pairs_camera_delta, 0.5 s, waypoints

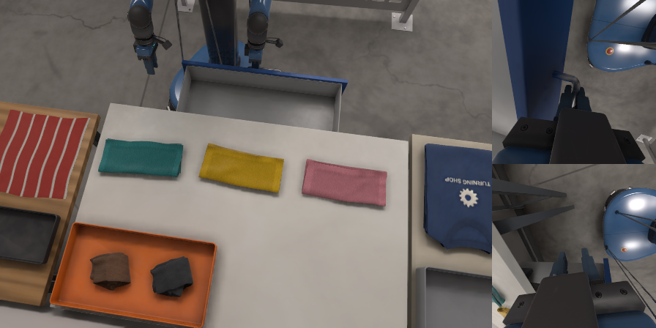R -365 -374 1404, -2 56 83, 15 -82 56, 30. L 40 -396 1497, -1 50 87, 14 -86 50, 12. Base. Camera 2039, -1 -32 -95

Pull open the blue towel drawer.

R: position x=+0 y=-1 z=+0 rotation rx=-0.1 ry=+0.0 rz=+0.0 | L: position x=+2 y=-17 z=+8 rotation rx=+2.1 ry=+0.1 rz=+0.5 grip=-12 | base forward=+0 left=+0 turn_left=+0.0
